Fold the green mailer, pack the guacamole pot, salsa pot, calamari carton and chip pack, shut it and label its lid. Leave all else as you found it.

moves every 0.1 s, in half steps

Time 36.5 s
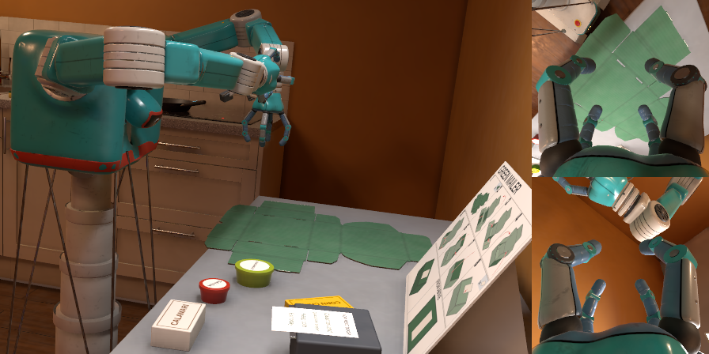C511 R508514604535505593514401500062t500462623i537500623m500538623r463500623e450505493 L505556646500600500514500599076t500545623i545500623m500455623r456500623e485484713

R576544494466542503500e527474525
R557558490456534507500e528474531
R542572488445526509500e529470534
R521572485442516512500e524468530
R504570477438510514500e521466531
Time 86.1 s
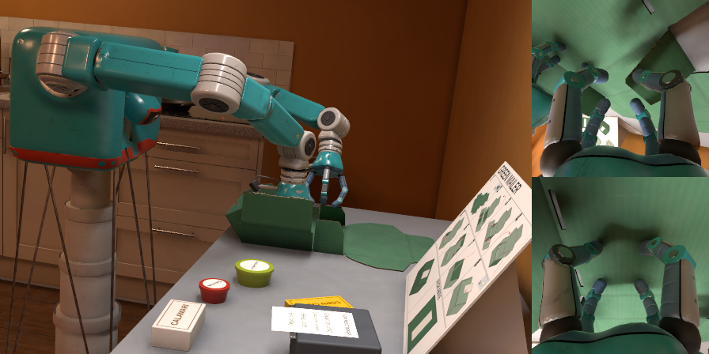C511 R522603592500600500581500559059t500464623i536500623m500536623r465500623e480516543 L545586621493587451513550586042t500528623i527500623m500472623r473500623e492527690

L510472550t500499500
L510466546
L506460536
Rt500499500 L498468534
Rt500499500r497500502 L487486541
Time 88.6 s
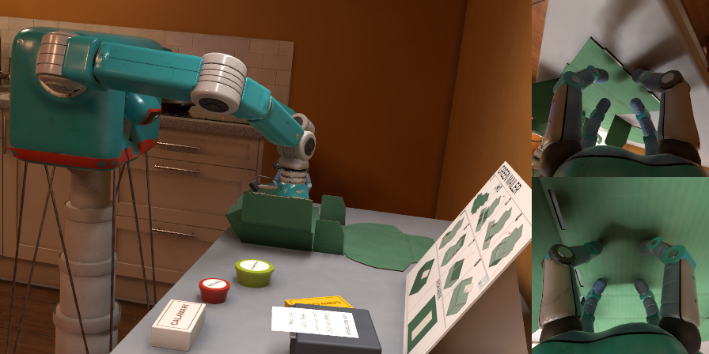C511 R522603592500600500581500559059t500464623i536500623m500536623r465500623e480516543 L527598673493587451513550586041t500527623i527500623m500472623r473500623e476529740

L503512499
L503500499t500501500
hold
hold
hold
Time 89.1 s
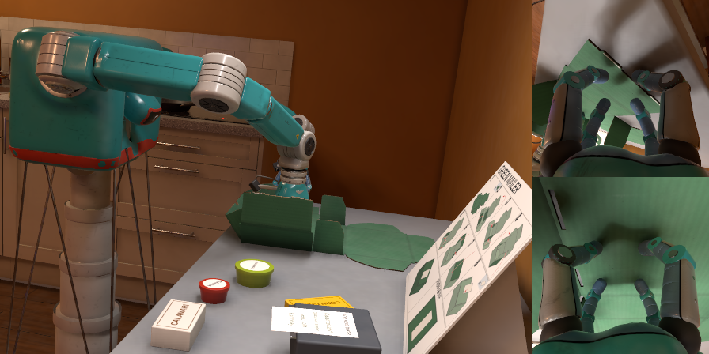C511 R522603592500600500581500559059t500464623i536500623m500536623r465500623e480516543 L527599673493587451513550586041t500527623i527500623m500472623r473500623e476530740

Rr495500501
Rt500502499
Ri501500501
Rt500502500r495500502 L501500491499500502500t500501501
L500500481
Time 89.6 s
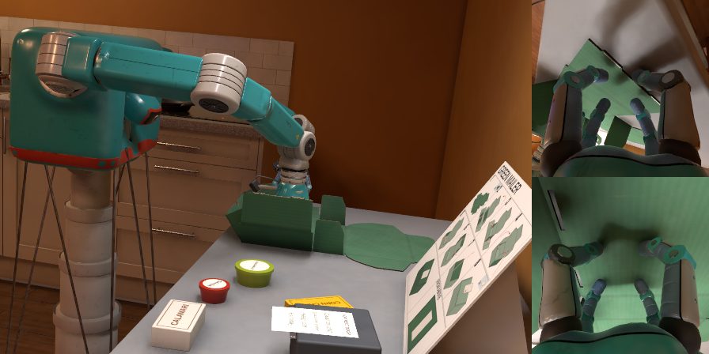C511 R521603592500600500581500559058t500465622i536500623m500536623r464500622e480516542 L527599673493587451513550586041t500527623i527500623m500472623r473500623e477530740

Ri502500502m500500501 L498500476
R498530499 L498502476
Rt500500501 L499502478
L500504481499500502500
hold
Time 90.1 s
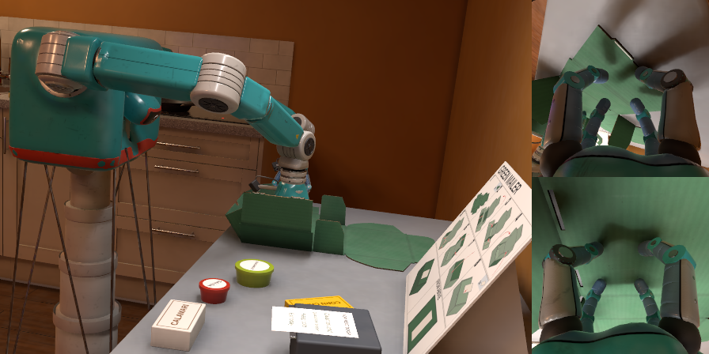C511 R521603592500600500581500559058t500465623i535500623m500536623r464500623e480516543 L527598669493587452512549586046t500532624i527500623m500472623r473500623e478529738

R498532499 Lt500495499
Rr496500502 Lt500494499
Rt500499500 Lt500493499
Lt500493499
Ri503500502 Lt500492499
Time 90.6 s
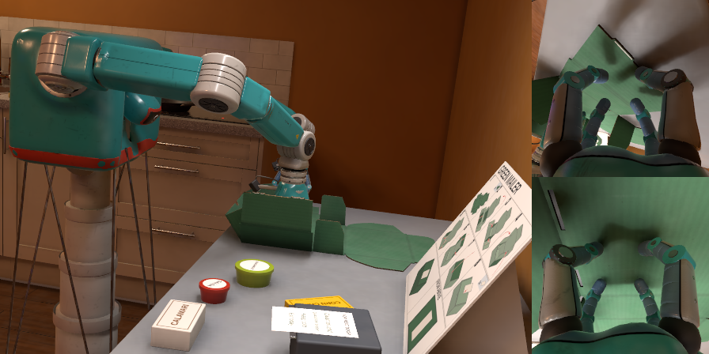C511 R521603592500600500581500559058t500465623i535500623m500536623r464500623e480516543 L527598669493587452512549587046t500532624i527500623m500472623r473500623e478529738

Lt500491499
L500504488t500491498
L499498486t500490498
Rt500498501 L499490486
Rr496500503 L499480486t500488497
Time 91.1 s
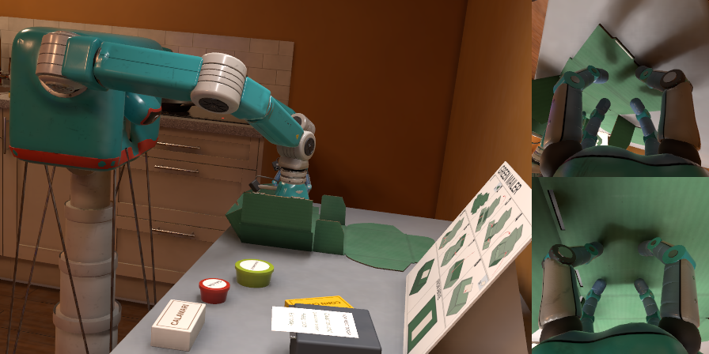C511 R521603592500600500581500559058t500465623i535500623m500536623r464500623e480516542 L527597669493587452512549587046t500532625i527500623m500472623r473500623e478529738

L499474483t500487496
L498470480t500486496
L499468478t500485496
L498470476t500484495
Ri504500502 L498474476
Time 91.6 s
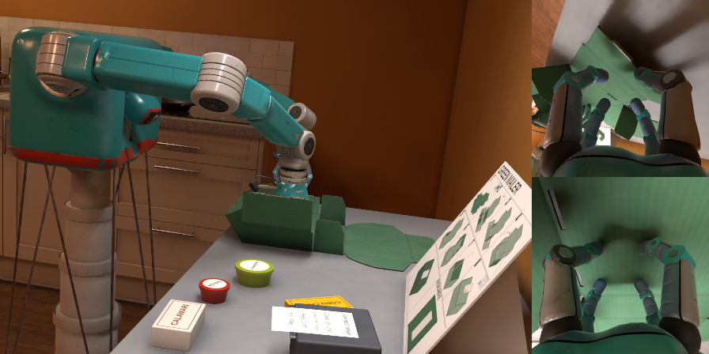C511 R521603592500600500581500559058t500465623i535500623m500536623r464500623e480516543 L526589667493587452512549587044t500530624i527500623m500472623r473500623e478525739

L498478476t500486495
Rt500497501 L500486481
Rr496500502
L503502495t500502501
Lt500509504
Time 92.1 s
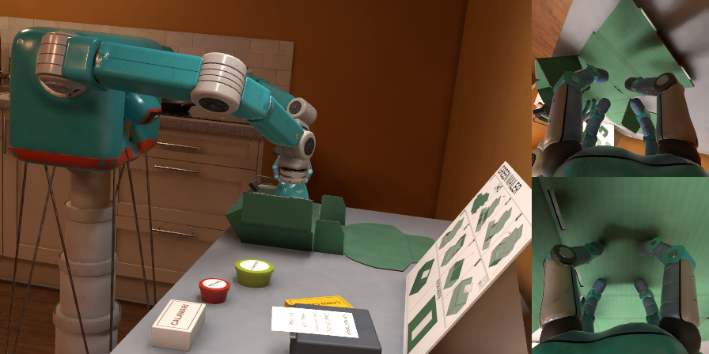C511 R521603592500600500581500559058t500465623i535500623m500536623r464500623e480516543 L526586664492587451512550586031t500517619i527500623m500472623r473500623e479524738

Rt500497500m500500499 Lt500510504
L505504515
Rt500496500 L510508538t500504501
L511528548
Rm500500501r496500502 L510552538
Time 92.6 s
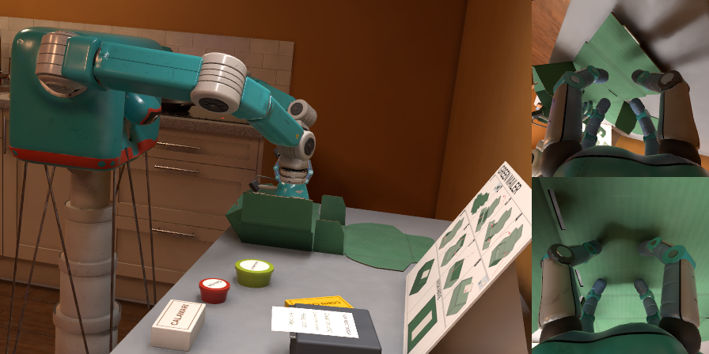C511 R522603592500600500581500559060t500463623i536500623m500535622r464500623e480516543 L527589670493587450512550586041t500527623i527500623m500472623r473500623e477525741

L505558519
Rt500499500r496500501 L503544499
Rt500500501i504500502 L502526485
L499512474
Rt500501500i500500501m500498500r500500501 L498498468
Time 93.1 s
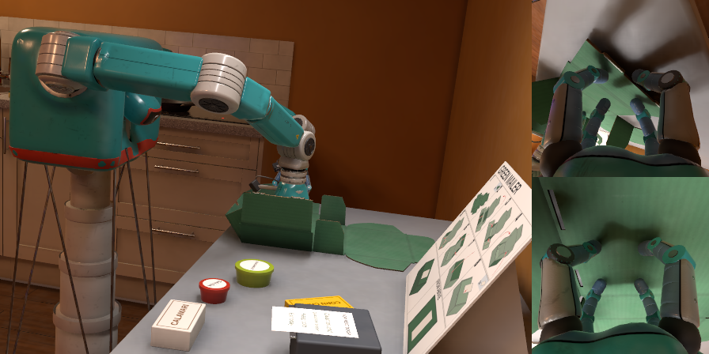C511 R522603592500600500581500559060t500463623i536500623m500536623r464500623e480516543 L527599670492587450512550586042t500528623i527500623m500472623r473500623e477531739

Rt500505499i493500499m500492498r507500499 L499486467e508488491
Rt500509498i487500497m500487497r513500497 L498462468e511474493
L500432469500500500500
Rt500510498i486500497m500491498r514500497 L499412460
Rt500509499i494500499m500498499r505500499 L495402439t500499499
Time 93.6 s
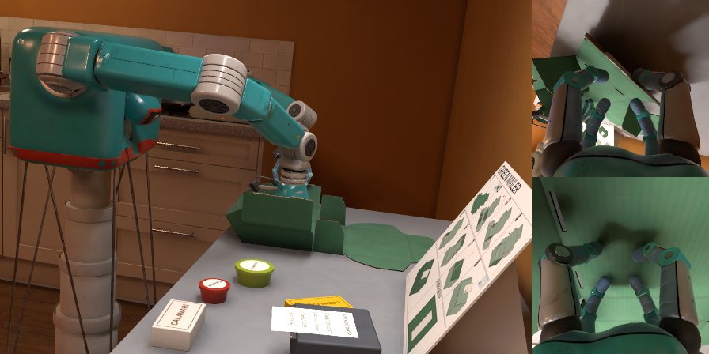C511 R521604591498600499581502559047t500464622i525500621m500524620r475500620e480517543 L526585660493586450512550586043t500529624i527500623m500472623r473500623e480524737

R500528500t500507500i502500501m500503501r498500501 L491412418t500498499
R500528500t500505501i506500502m500506502r494500502 L490430403e534464448
R500530500t500503501i507500502m500507502r493500502 L487450392t500497499e536474433
Ri508500502m500508502r493500502 L485472384500500500500e534488423
Rt500502501i508500502m500508502r493500502 L486498387e531498416
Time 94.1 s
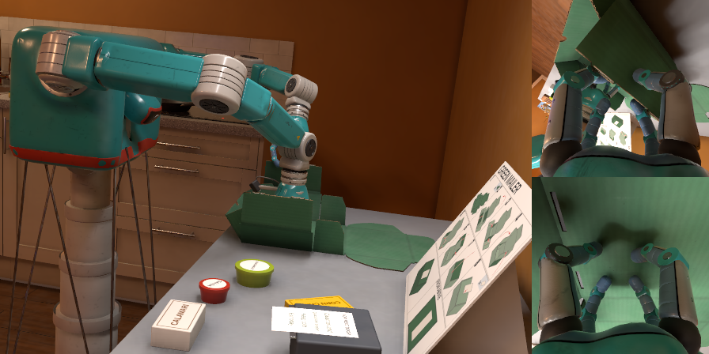C511 R521604592498600499581502559048t500464622i526500621m500525620r474500621e480517544 L522568633493586450512550586043t500529623i527500623m500472623r472500623e489516721

R500532500m500508502r493500502 L487520392
Rt500502501i507500502r493500502 L490532408t500496500
Ri507500502r493500502 L493542426t500495499
Rt500502501i507500502m500507502r493500502 L495540446t500497499i498500499m500502499r502500499
L496534463t500499500i500500499m500500499r499500500
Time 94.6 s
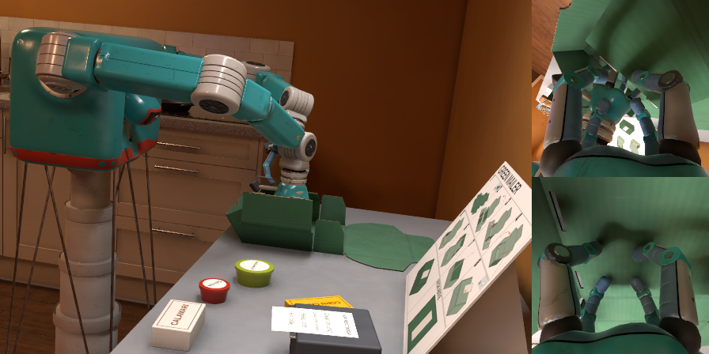C511 R521604592498600499581502559051t500464622i527500621m500527621r473500621e480517543 L518576610493587450512550586040t500526622i528500623m500473623r473500623e493521702

Ri507500502 L499522478m500499500
Rt500502501r493500502 Lt500501501i501500500m500499501r499500500
Rm500507502
L504502500t500502501
Lt500503501
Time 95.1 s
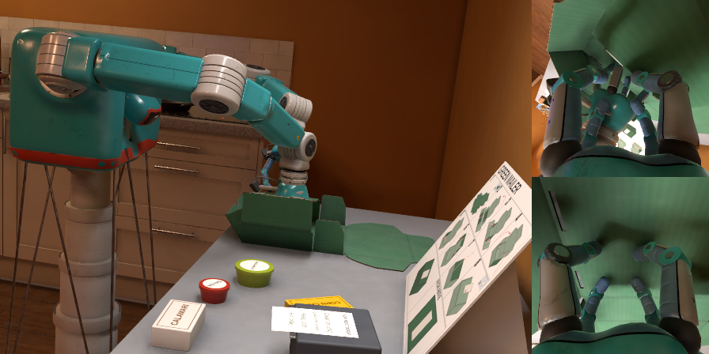C511 R521604592499600499581502559052t500463622i528500621m500528621r472500621e480517543 L518579608493586450512550586040t500525623i528500623m500472623r472500623e493523699

L507486516t500513501i509500500m500491500r491500500
L512462542t500525500i517500500m500483500r483500500e498470543
L515448572t500536498i525500500m500476500r475500500
L518448595t500534496i521500500m500479499r479500500
L520452607t500524495
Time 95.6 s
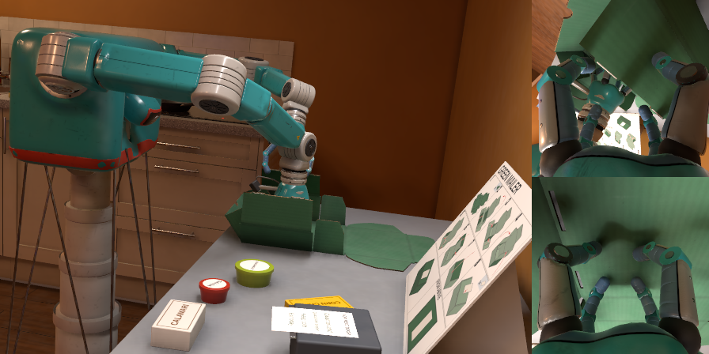C511 R521604592499600499581502559052t500463622i528500621m500528621r472500621e480517543 L520569623493586450512550586093t500559622i549500623m500452624r451500624e491516713

L519460612t500511497
L515458584t500493502
L510450538t500487504m500499500e490470524
L501458498503504499500t500487503e502466497
L493474477507510497500e511478478
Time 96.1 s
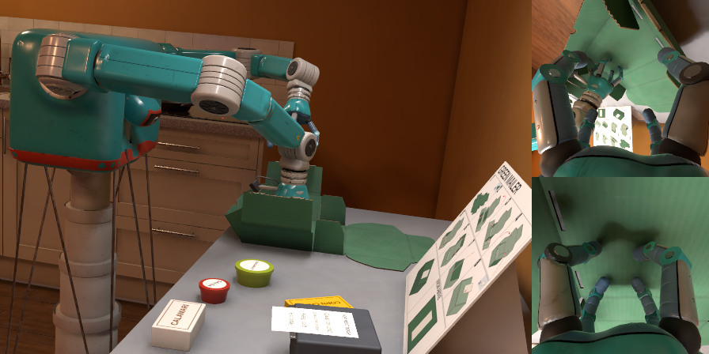C511 R521604592499600499581502559052t500463622i528500621m500529621r471500621e480517543 L522556639493587451513550586099t500558623i555500623m500445623r445500623e487509726

R498532499 L475502464517526491500
L455526454526546483500
L439544450536560479500
L431554452542568476500
L434562458539566477500e517492405
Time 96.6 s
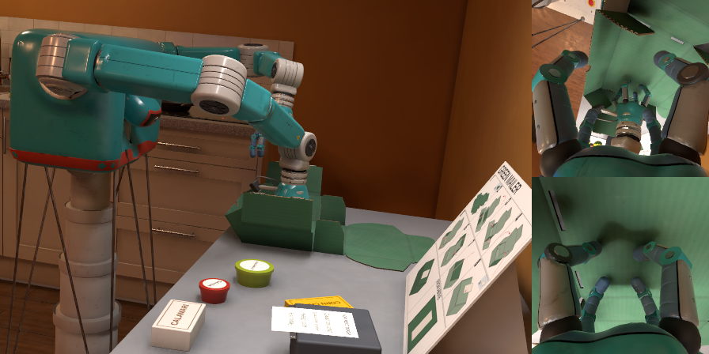C511 R521604592499600499581502559052t500463622i528500621m500529621r471500621e480517543 L508565628492598481558520579097t500555623i555500623m500445623r445500623e492507707

L444566464533556480500e512498414
L462568477523538486500
L483572490511520493500
L498568496503506499500
L503564499
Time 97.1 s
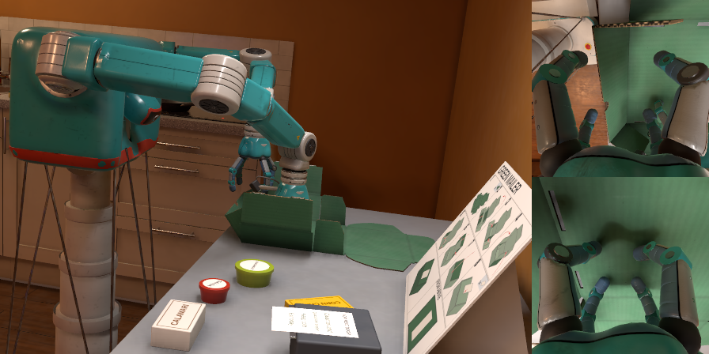C511 R521604592499600499581501559053t500463622i529500621m500529621r471500621e480517543 L499584623500600500581500559097t500555623i555500623m500445623r445500623e494512693

L521548496
L546528493
L556518492
L546514493i499500500
L528522496
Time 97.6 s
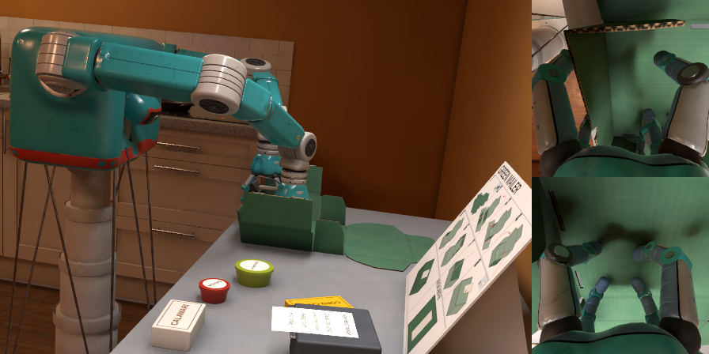C511 R521604592499600499581501559053t500463622i529500621m500529621r471500621e480517543 L508592622500600500581500559097t500555623i556500623m500445623r445500623e494519689

L510534499i498500500
L501536498
L500528500
L503518502i498500501
Le500498496
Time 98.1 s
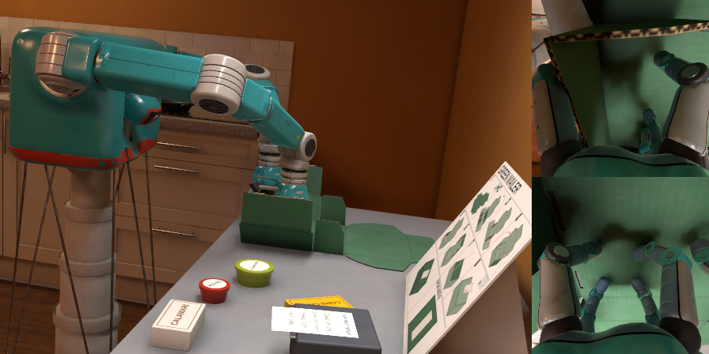C511 R521604592499600499581501559053t500463622i529500621m500529621r471500621e480517543 L509600622500600500581500559097t500555623i555500623m500445623r445500623e493523688

hold
hold
hold
L503504499m500501500
L503510499
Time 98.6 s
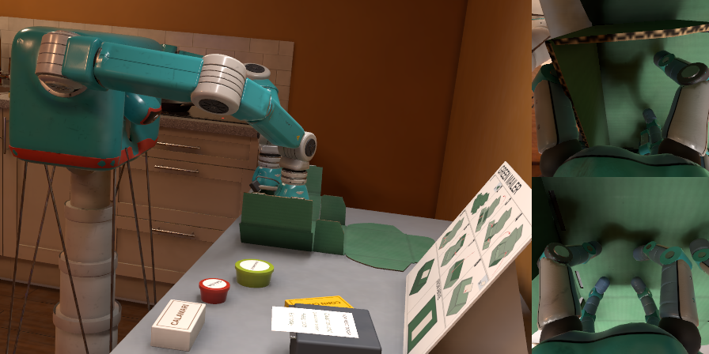C511 R521604592499600499581501559053t500463622i529500621m500529621r471500621e480517543 L509600622500600500581500559097t500555623i554500623m500445623r445500623e493522688

L503516499
L504516500m500501501
L503516499i500500499
L503518499
L502520501
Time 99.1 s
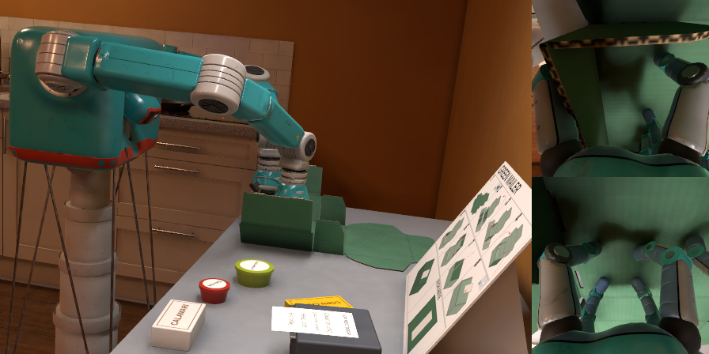C511 R521604592499600499581501559053t500463622i529500621m500529621r471500621e480517543 L509602621501600499581500559096t500555623i554500623m500446624r447500623e493524687

hold
Li500500501r498500501
Lr497500501
R505502499500500500500i503500502m500502502r497500502 Lm500500499
R504476498503500499500t500511499i491500499m500491499r509500499 L503520502
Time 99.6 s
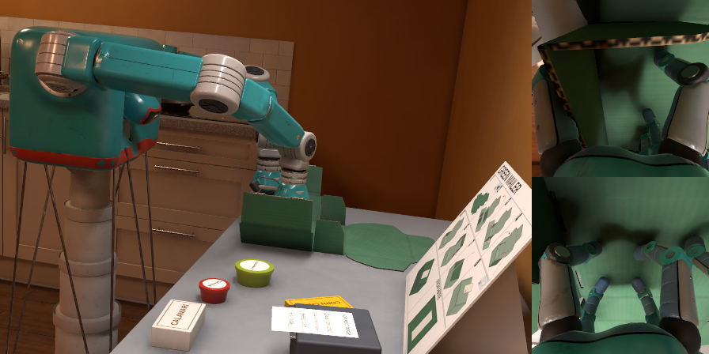C511 R521603591498600499581502559053t500464622i530500622m500530622r469500622e480517544 L509602621502600498580500559096t500555623i555500623m500446624r447500622e493524688

R505440496t500521494i475500490m500475490r525500490 L502524504
R508416491t500529487i462500478m500462478r538500478 L501526503t500499501r496500502
R513422489t500498502i503500503m500503503r497500503e497448486 Lr495500502
R511456493500500500500t500491505i511500508m500512508r488500508e497468493 L500528504
Rt500497504i502500504m500500504r499500504 L500530504
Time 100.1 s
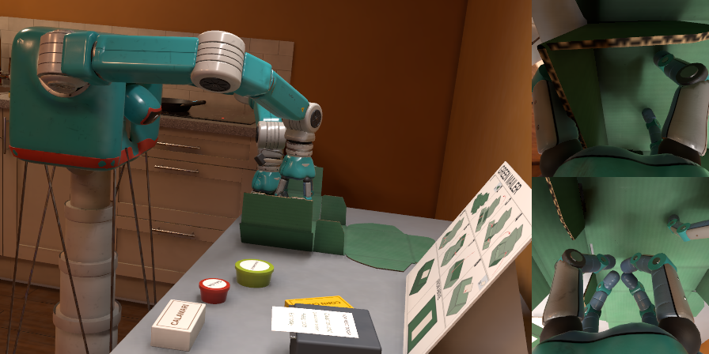C511 R523587590500600500581500559024t500479620i515500619m500515619r485500619e479506539 L510602621503600497580499559096t500555623i556500623m500445623r447500623e493524688

Rt500496502i507500503m500506503r494500503 Li498500500r494500501
R504498498t500505498i493500497m500493497r507500497 Lr493500501
R520480486500518500500t500496502i509500503m500509503r491500503 Lt500498500i497500500
R538458471500540500500t500498502r492500503 Li497500501m500500501r492500501
R547456460500558500500i509500503
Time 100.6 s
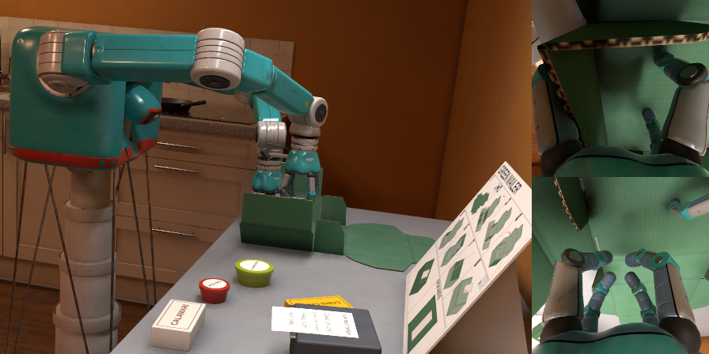C511 R527582587500600500588500547029t500478622i519500622m500519622r481500622e479504538 L510602621503600497581499559096t500555623i556500623m500445623r447500623e493524688

R546468458502570501500 Li496500501r491500501
R539484463502572501500e499492502
R533496468502568501500 Lr490500501
R528500472502568501500 Lt500498501
R526506471503572502500
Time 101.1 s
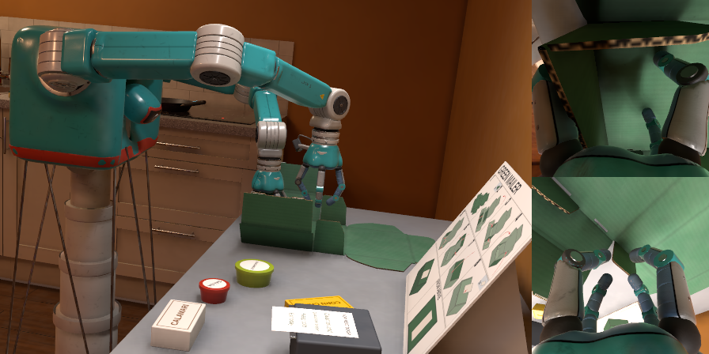C511 R537577577500600501598500482034t500476623i524500623m500523623r476500623e479503538 L510602621503600497581499559096t500555623i556500623m500445624r447500623e493524688

R523508474503572502500 Li496500501r489500501
R521510477503572502500 Li495500501r489500500
R518510481504566500500e500504500 Lr488500500e497520486
R515514483504554500500e500502500 Lt500498500
R511518490504536500500 Lr487500500
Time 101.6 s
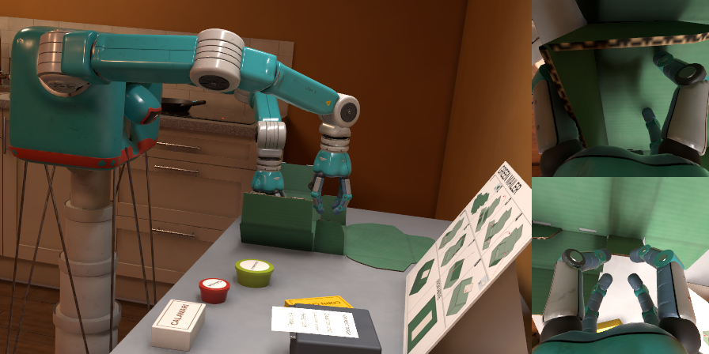C511 R541580572501600505568503427034t500476623i524500623m500523623r476500623e479506538 L509602621503600497581499559096t500555624i556500623m500445624r447500623e493524688

R507528497502520501500 Li495500501m500500499r487500499
R502548504500512500500
R500566507500506500500 Lr486500499
R500550507
R502518504 Lt500497500i494500501r485500499
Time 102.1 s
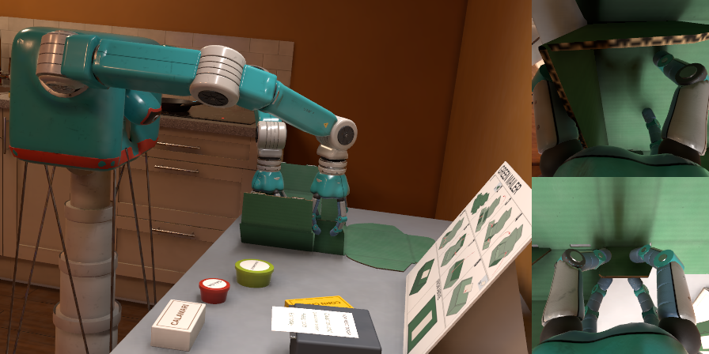C511 R541592573501600505559504419034t500476623i524500623m500523623r476500623e479513540 L509602621503600498581499559096t500555623i555500623m500445623r447500623e493524688

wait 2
L501530503r485500499
Lt500498500r484500499
R504502498
R507504497 Lm500501501
R508506498
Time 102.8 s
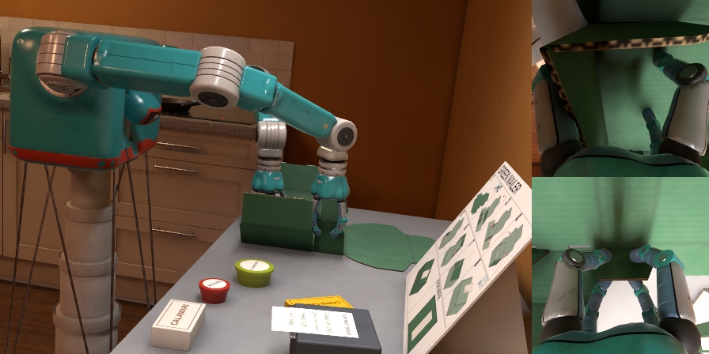C511 R541592572502600505559503420034t500476623i524500623m500523623r476500623e479514540 L509602621503600498581499559095t500554623i555500623m500445623r447500623e493524688

Li494500500r483500498
hold
hold
R503500499499500502500t500505500i496500500m500496500r505500500 Lr482500498
R502498501 Lt500499500i496500501
R502498501499502502500t500505500i496500500m500496500r506500500
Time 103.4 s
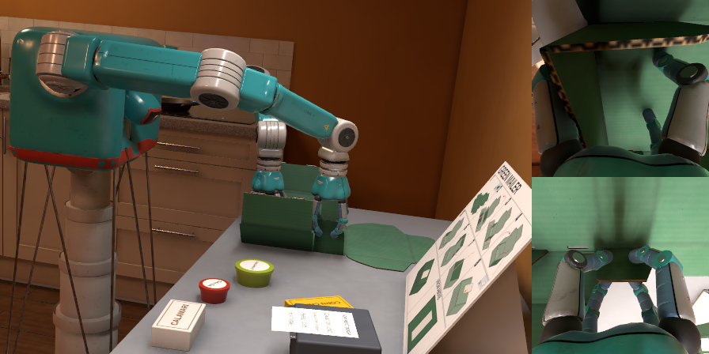C511 R542592573501600505559503420028t500480623i522500623m500521623r479500623e480514541 L509602621503600498581499559095t500554623i553500623m500446623r446500623e493524688

R500500500t500505500i495500500m500496500r506500500 Li497500501m500499500
R499500502497500501500t500505500m500496500r506500500 Lr484500498
Rt500505500i495500500m500496500r506500500 Lr494500499
R502498501499500502500t500505500i495500500m500496500r506500499 Lr510500501
Rt500505500i495500500m500495500r506500499 Lt500499501i498500501r514500502
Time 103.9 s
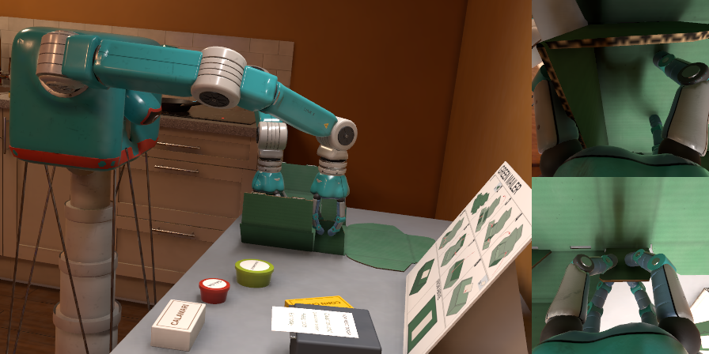C511 R541592573500600503559502419016t500487623i516500623m500516623r487500624e480513542 L509602621502600499581499559096t500555622i553500623m500445623r432500622e493524687

Rt500505500i495500500r506500500 Lt500495501i493500500m500506500r508500502
Rt500505500i495500500m500495500r505500500 Lt500492501i489500500m500511500r510500503
R502502501t500502500i495500500m500495500r500500499
R495500504495500492500t500500499i495500500m500495500r499500499 Li491500500m500510501
R484498507492500486500t500499499i494500500m500495500
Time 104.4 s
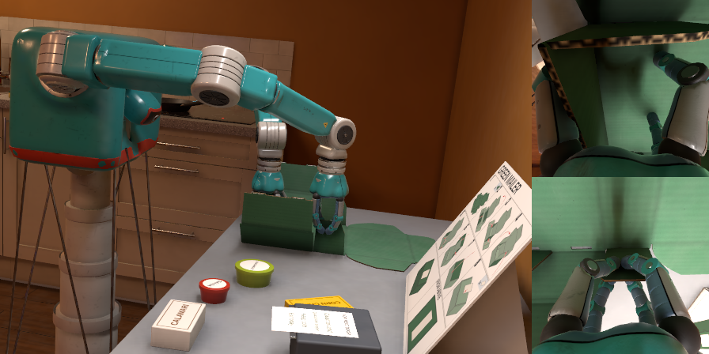C511 R540592574503600502559500419007t500491624i510500624m500510624r490500623e479512541 L509602621503600499581498559089t500555623i549500623m500452623r436500623e493524687

R476498509493500484500t500504498i496500498m500496498r505500498
R472500509495500481500t500508497i491500494m500491494r511500495e492450481
R470502508494500478500t500511495i487500491m500487491r515500493e490448485 Lt500494501i497500501m500503501r508500503
R465504507495500476500i486500491m500487491 Lt500495501i499500501m500501501r505500502
R463508508497500475500i487500492m500487492 Lt500496501i501500501m500500501r504500502
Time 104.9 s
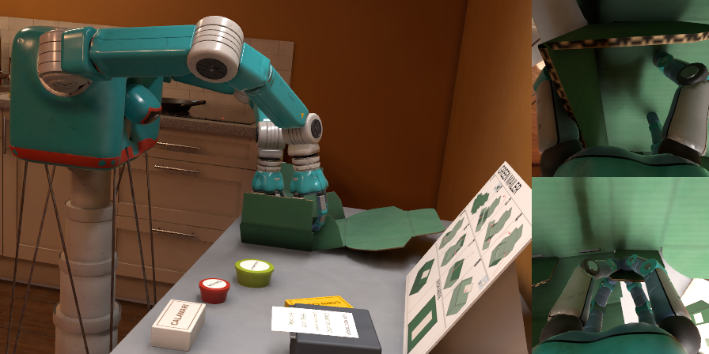C511 R533592575524597496557483420003t500492623i508500623m500509622r492500623e477499536 L509602621503600498581499559089t500555623i548500623m500452623r436500623e493524688

R461514507498500476500m500488493 Lt500497500m500498500r502500501
R464522506497500477500e497488501 Li502500500
R468526507495500476500e501516491 Lt500498500i503500500m500497500r501500500
R472528504495500476500e501532482
R476532505498500480500e502546480 Lr500500501
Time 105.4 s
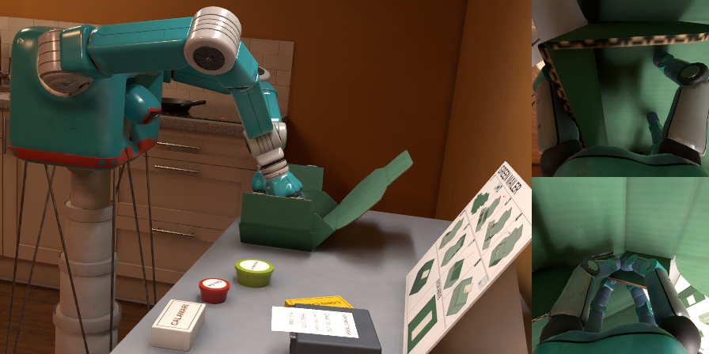C511 R526595576547588492550466421003t500492623i508500622m500509622r492500623e476497534 L509602621503600498581499559089t500555623i548500622m500452623r436500623e493524688

R482532503498500485500e503554483 Li503500501m500496501r500500501
R487532502497500486500e502550485
R492528502498498487500i489500494m499488494e501542494 Lt500499501i503500501
R495528501500498493500e499538490
L500530504
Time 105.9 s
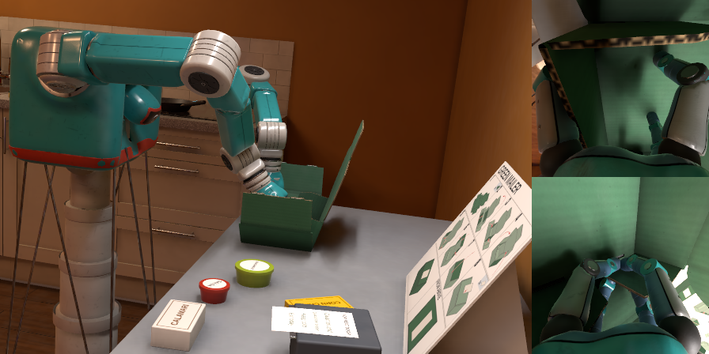C511 R522599577560580491545457421004t500492623i507500622m500509622r492500623e476508530 L509602621503600498581499559090t500555623i549500623m500451623r436500623e493524687

R503514499499500502500
Li503500500
hold
hold
R504520498
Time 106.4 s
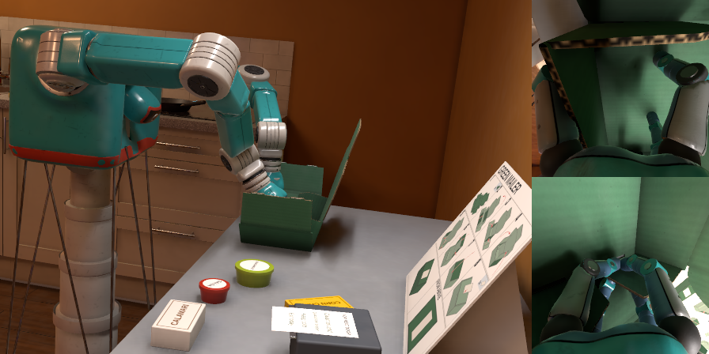C511 R522599577560579491545457421004t500492623i507500622m500509622r492500623e476508530 L509602621503600498581499559090t500555623i551500623m500451623r436500623e493524687

R504524498
R504526498
R504528498
hold
hold
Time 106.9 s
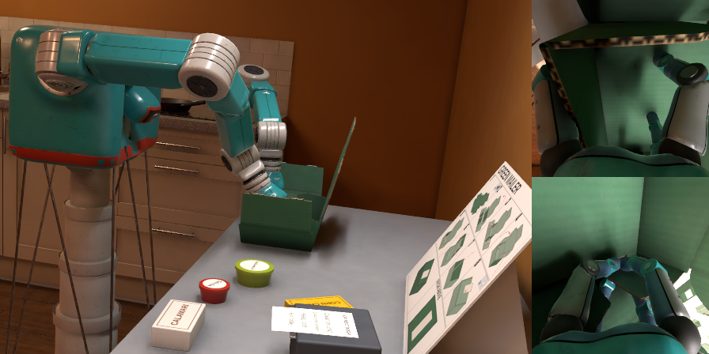C511 R522600577559581491546458421004t500492623i507500622m500509622r492500623e476508530 L509602621503600498581499559090t500555623i551500623m500451623r436500623e493524687

hold
R505526499
R505526499499500502500
R505528499500500507500
hold
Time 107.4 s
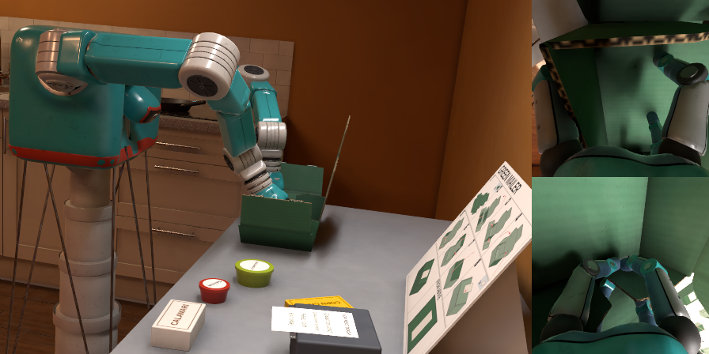C511 R522601577555583492547461421004t500492623i507500622m500509622r492500623e476508530 L509602621503600498581499559090t500555623i551500623m500451623r436500623e493524687

hold
hold
R507524497498500499500
R507526497500500504500
R508526498500502507500
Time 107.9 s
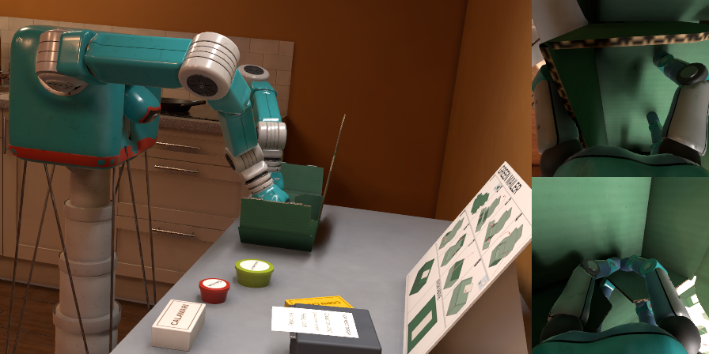C511 R521601577553584492548462421004t500492623i507500622m500509622r492500623e476508530 L509602621503600498581499559090t500555623i551500623m500451623r436500623e493524687

R508526498500500504500
R508524498499500502500
hold
R508524498
hold
